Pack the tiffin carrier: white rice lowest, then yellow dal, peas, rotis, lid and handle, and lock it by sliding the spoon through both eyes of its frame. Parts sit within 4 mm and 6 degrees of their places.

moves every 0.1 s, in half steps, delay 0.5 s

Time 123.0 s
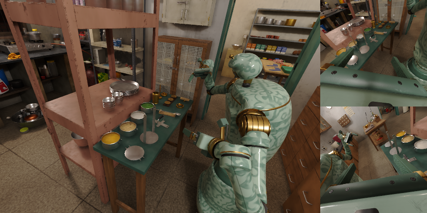C529 R568588498453532418422528556110e624631568 L545601375477539589592539507110e592642323

hold
R502492499e515484508 L502492500e512488493
R504478499e537454517 L504478499e529462480
R506460499501500502500e549428520 L506462499e537442474
R504450499e547418517 L504452499501500502500e533432475
R500452500e542418514 L500452500e525434479
R498460501e538426511 L498458501500500500500e520440484
R498472501e537438507 L496472501e521450489
R498488501499500498500e528458505 L498490500500500498500e516470492
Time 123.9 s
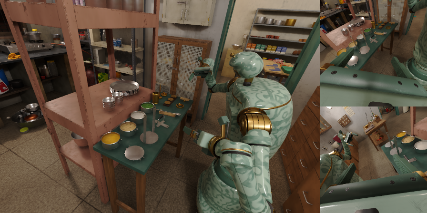C529 R569584498453532418422528556110e628627570 L545598375477539589592539507110e595638321

Re512482503
L498500500
hold
hold
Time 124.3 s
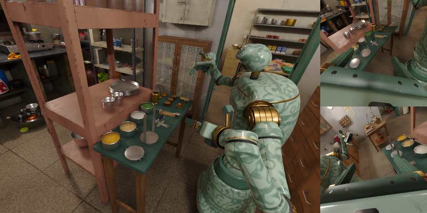C529 R569574498452532418422528556110e637609573 L545588375477538589592539507110e601624316

L502498500
B502505500
R500500500 B506513499
B510523498
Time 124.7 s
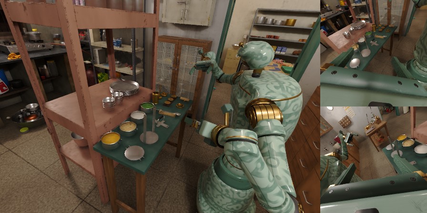C529 R568574498453532418422529556110e640604573 L545587375477538590592539507110e603620316

B513532498
B517540498
B520547497
B522553496
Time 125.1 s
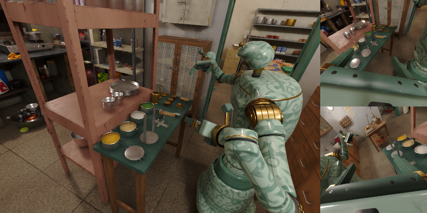C529 R568574498453531418422529556110e640604573 L544587374477538589592539507110e602620315

B524558496
B526560496
B526562496
B526562496
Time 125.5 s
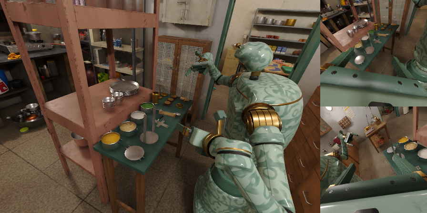C529 R558574485452532418422529556110e632604562 L533587362478538590592539506110e593620304

B525560497
B524556497
B522552497
B520546497
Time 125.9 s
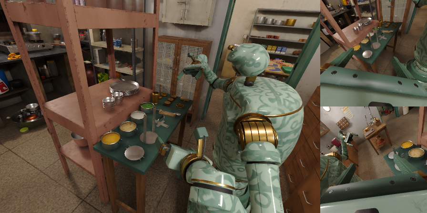C529 R541574464451532419423529557110e617604541 L515587341479538590592539505110e575620284

B517539497
B513531498
B509523498
B505513499
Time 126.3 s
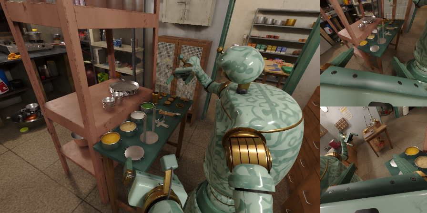C529 R524574443450532419424529558110e600604519 L497587320480538590592539504110e555620262

hold
hold
R492514525503506495460 B500500500
R477532546509514490460
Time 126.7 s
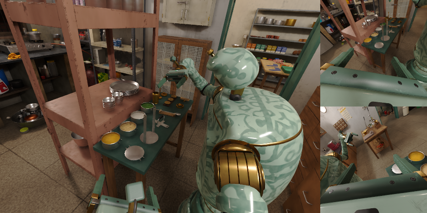C529 R513574431450532420424529559110e589604504 L485587308481538590592539504110e542620248

R466548566514520485460
R462558583515522479460
R458562591518524477460
R456562590520526478484
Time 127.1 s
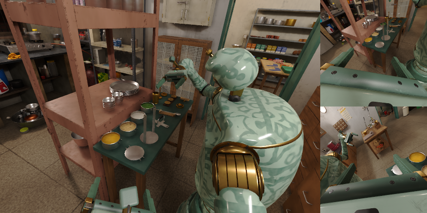C529 R512574430449532420425529559110e587604502 L484587307481538590592539503110e540620245

R456564590518528477500
R456564590518528477500
R456564592520528478500
R456562590520526478500
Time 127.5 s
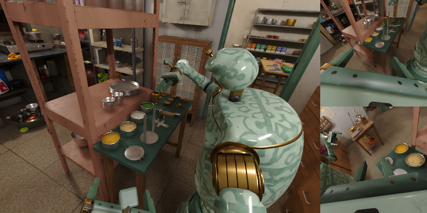C529 R504585445444546432438532572030e593599503 L484587307481538590592539503110e539620245

R456562588518526477500
R456560588518526477500
R456562588520526478500
R456562588519526480500
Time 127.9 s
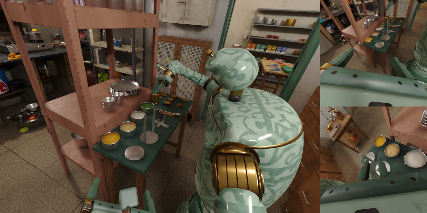C529 R495598463441562448456530585025e592595504 L484587306481538590592539503110e539620245

R458566582519528480500
R462570575520528478500
R470580559520526478500
R478584540517526479500
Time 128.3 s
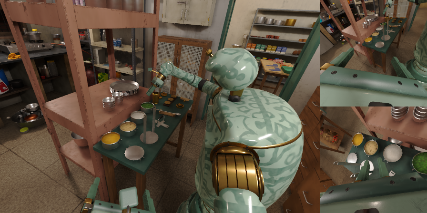C529 R486612482445577468478524595025e583596503 L484587306481538590592539503110e539620245

R487572522514520485500
R494554509511514490500
R500528502507508496500
hold
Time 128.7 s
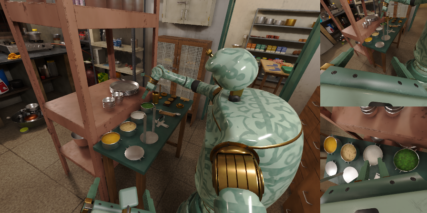C529 R476629502456590491503511599025e571598501 L484587306481538590592539503110e539620245

R500498498
hold
hold
hold
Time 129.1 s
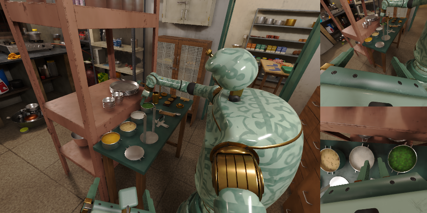C529 R474643506466594505516501599025e564601498 L484587306481538590592539503110e539620245

R496522499
R490544498
R488556497500502498500
R490556500
R494546501
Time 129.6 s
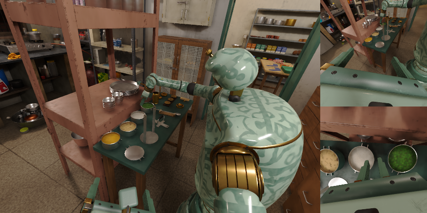C529 R474644506466594506517500599025e564602498 L484587306481538590592539503110e539620245

R496532499
R496524499
R496518499
R498510501
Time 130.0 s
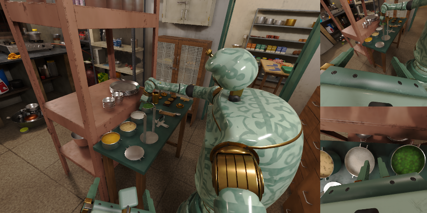C529 R471653506467594506518500598025e562605496 L484587307481538590592539503110e539620245

hold
hold
R502498499500500500475
hold
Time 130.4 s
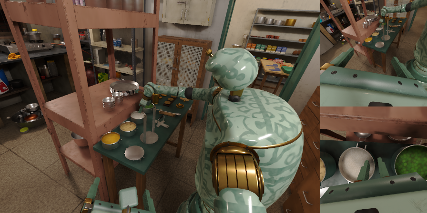C529 R470660506467594506518500598025e561609494 L484587306481538590592539503110e539620245

hold
R500500500
hold
hold
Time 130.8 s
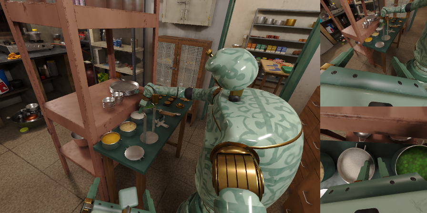C529 R470661506467594506518500598023e560609494 L484587306481538590592539503110e539620245

R502482500500504500500
R504462499500510500500e503492505
R508444492498520501500
R515438481498530501500
R519438474500536502500e511470515
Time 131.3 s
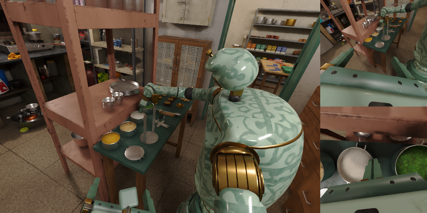C529 R470661506467594506518500598004e560609494 L484587306481538590592539503110e539620245

R519444463500536502500e507468514
R519450453498536500500e500466510
R520454443496536499500e494462509
R521454439498536501500e488458505
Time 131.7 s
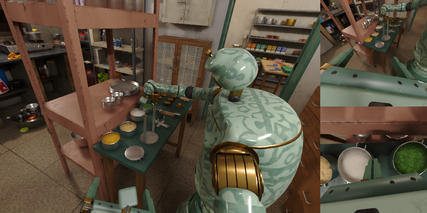C529 R471653505468594510528500596004e561608495 L484587307481538590592539503110e539620245

R519456437498536501500e483458502
R518456434498536501500e474458498
R518458432498536500500e468454495
R516456432498536500500e465450492
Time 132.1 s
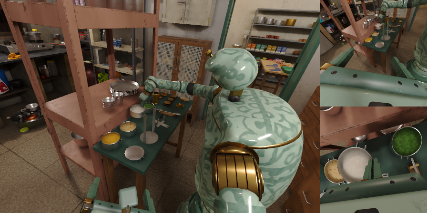C529 R476642496471594519553499585004e562601498 L484587307481538590592539503110e539620245

R516456432498536501500e462448487
R514456431498536501500e459448482
R514456431498536501500e455446475
R513456429498536501500e456444471
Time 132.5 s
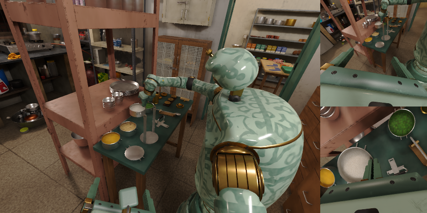C529 R480633483477594526574500567004e559592498 L484587307481538590592539503110e540620245

R511456429500536502500e456442467
R510456431500536502500e456442461
R509460434498534500500e460448460
R507466446498528501500e471458466
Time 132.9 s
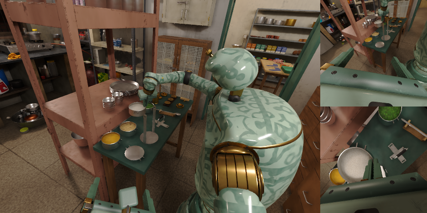C529 R483625469485594531590500544004e550581495 L484587307481538590592539503110e539620245

R505474462500520502500e479474475
R503484480e489490487
Re499496498
R500498500500500502500
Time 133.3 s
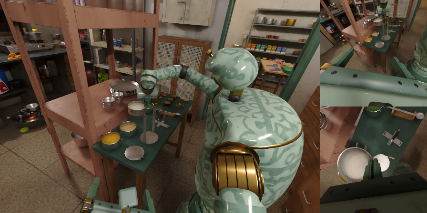C529 R486616454494594534598500518004e540569488 L484587306481538590592539503110e540620245

hold
R506496501
R523496506
R543496510
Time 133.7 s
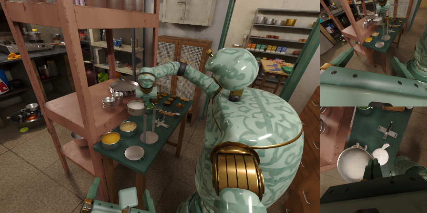C529 R487612447499594534600499506004e535563482 L484587306481538590592539503110e540620245

R555496509
R561496502e534488522
R558498491e525486514
R552502481e514496510
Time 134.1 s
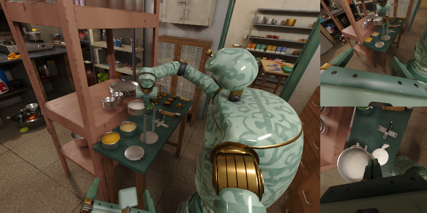C529 R487612447499594534600500505004e536562483 L484587306481538590592539503110e539620245

R535512484e501508502
R519522490e499514504
R507528496
R502534499
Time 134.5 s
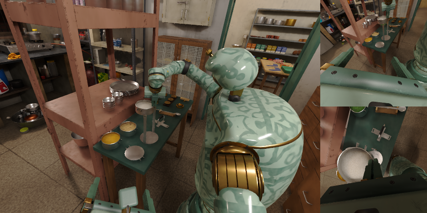C529 R500612448498594534600500506004e542562488 L484587307481538590592539503110e540620245

R500548500
R500562500
R500576500
R500588498
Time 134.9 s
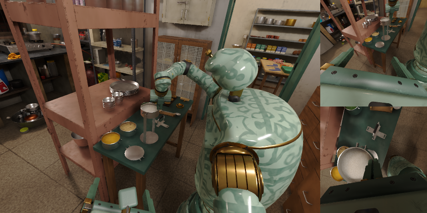C529 R506615446499594534600500506004e544563489 L483587306481538590592539503110e539620245

R500592498
R500590500
R502582500
R502570500e497530495
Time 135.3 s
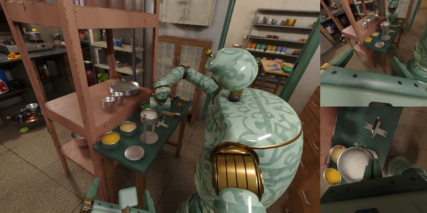C529 R506628446499594534600499505004e542570490 L484587306481538590592539503110e539620245

R500548498e495514495
R500528498e497510495
R500518500
R500514500
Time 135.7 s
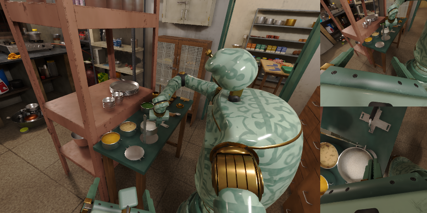C529 R506649446499594534600499505004e541582490 L484587306481538590592539503110e539620245

R500508498
R500502498501500502500
hold
R500502500
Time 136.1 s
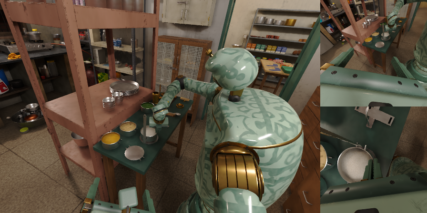C529 R506659446499594534600499505004e540588488 L484587306481538590592539503110e540620245

R500504500500500500517
hold
hold
R500502502
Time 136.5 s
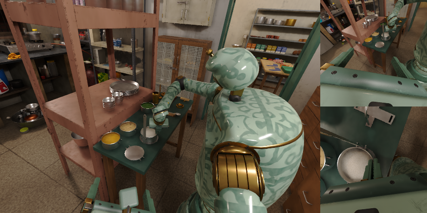C529 R506660445498594534600500505004e540589488 L484587306481538590592539503110e540620245

hold
hold
R500478502
R501450502
R502420500
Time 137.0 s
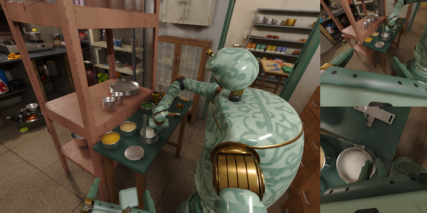C529 R506660445498594534600500505020e540589488 L484587306481538590592539503110e540620245

R502402499
R502398499
R502404500500496498500
R498414500500484498500
R494426499500472500500
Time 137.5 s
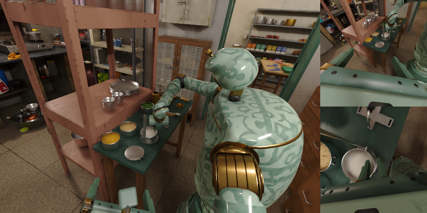C529 R506653446498594534600500505021e540586489 L483587307481538590592539503110e540620245

R490438500500466500500
R484446500502464500505
R476456498502464500500
R470468497502464500500
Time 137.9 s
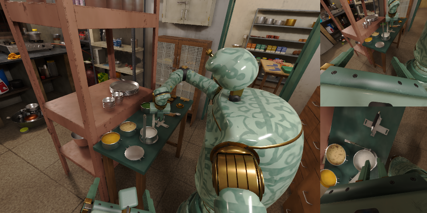C529 R506632446497594534600500508021e542573490 L484587306481538590592539503110e540620245

R462480497500464500500
R456488496500464500500
R450498496501464502500
R443510497501464502500
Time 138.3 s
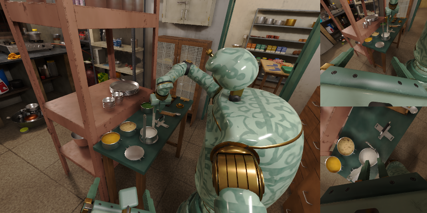C529 R503619445488594532594501534026e545564490 L484587306481538590592539503110e540620245

R435520495500464502500
R432528494500464502500
R430532494501464502500
R428534493501464502500
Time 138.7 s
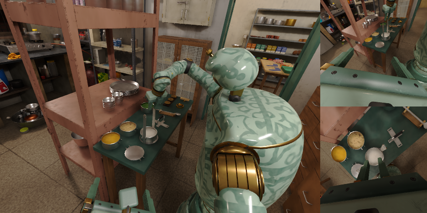C529 R494615444480594528581500558026e545561489 L484587306481538590592539503110e540620245

R427534495501464502500
R425536495500464502500
R428536493500464502500
R428534493501464502500
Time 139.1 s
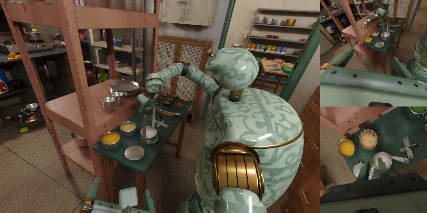C529 R480620443472594521563501578026e541564488 L484587306481538590592539503110e540620245

R426534493501464502500
R428534493500464502500
R428536493500464502500
R430538494500464502500
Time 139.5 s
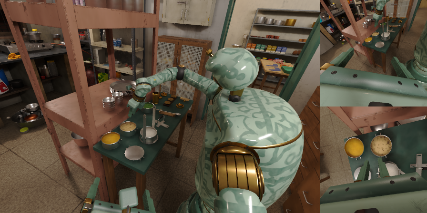C529 R463628442467593513539501592026e535570484 L484587306481538590592539503110e540620245

R442542494500464502500
R456548496501466502500
R474546498501472502500
R488538499500480500500
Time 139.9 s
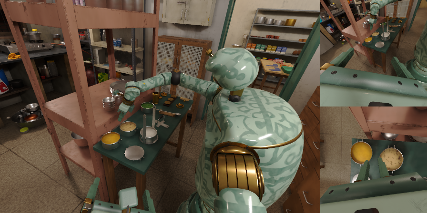C529 R447635440464593504513500599026e529576478 L484587306481538590592539503110e540620245

R498522500
R500506498500498502500
hold
hold
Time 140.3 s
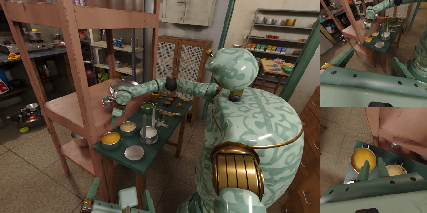C529 R435645439463593495486500599026e522584470 L484587306481538590592539503110e540620245

R500516502
R499534504
R497538503
R497532503
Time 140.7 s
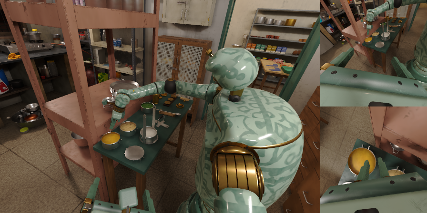C529 R434649439463593492480500598026e522587468 L484587306481538590592539503110e540620245

R498528501
R498522501
R498518500
R498514500
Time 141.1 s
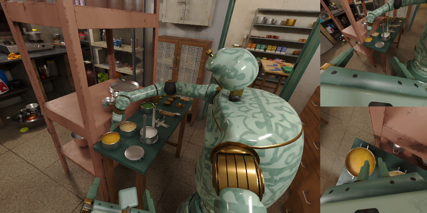C529 R434654440463593492480500598026e522589468 L484587306481538590592539503110e540620245

R498508500
hold
hold
R502498500500502500475
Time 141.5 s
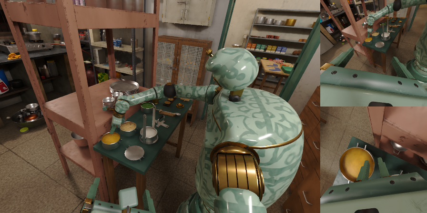C529 R433659440463593492480500598026e521593466 L484587306481538590592539503110e540620245

hold
hold
hold
hold
